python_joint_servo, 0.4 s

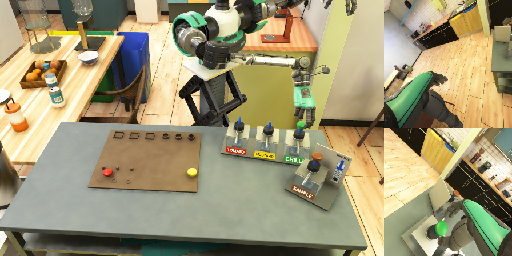R joints 102 22 -104 80 63 -83 96, 608 -103 201, 2 0 -100, 82 -57 1, 56, tips 15 12 125, 24 82 126, 6 82 125, -10 40 65, -21 39 58. L joints 110 86 -61 108 92 -100 22, 381 400 464, 0 0 -100, -100 0 0, 96, tips 15 12 123, 21 -106 124, 4 -106 125, -13 -107 122, -28 -104 102. Torso joints 336. Base. Camera 1083 -1080 985, -59 49 -64, 65 76 -1
right.servo_j([1.779, 0.392, -1.815, 1.388, 1.091, -1.449, 1.672])
right.gripper.move(0.056)
right.move_thumb(0.015, 0.012, 0.125)
right.move_index(0.024, 0.082, 0.126)
right.move_middle(0.006, 0.082, 0.125)
right.move_ring(-0.010, 0.040, 0.065)
right.move_little(-0.021, 0.039, 0.058)
left.servo_j([1.927, 1.494, -1.063, 1.889, 1.603, -1.747, 0.392])
left.gripper.move(0.096)
left.move_thumb(0.015, 0.012, 0.123)
left.move_index(0.021, -0.106, 0.124)
left.move_middle(0.004, -0.106, 0.125)
left.move_ring(-0.013, -0.107, 0.122)
left.move_little(-0.028, -0.104, 0.102)
torso.move(0.336)
base.move(0.000, 0.000, 0.000)

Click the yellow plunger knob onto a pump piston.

right.servo_j([1.773, 0.611, -1.829, 1.580, 1.042, -1.421, 1.663])
right.gripper.move(0.060)
right.move_thumb(0.015, 0.009, 0.125)
right.move_index(0.024, 0.085, 0.125)
right.move_middle(0.007, 0.084, 0.125)
right.move_little(-0.021, 0.039, 0.060)
left.servo_j([1.927, 1.493, -1.063, 1.890, 1.603, -1.747, 0.394])
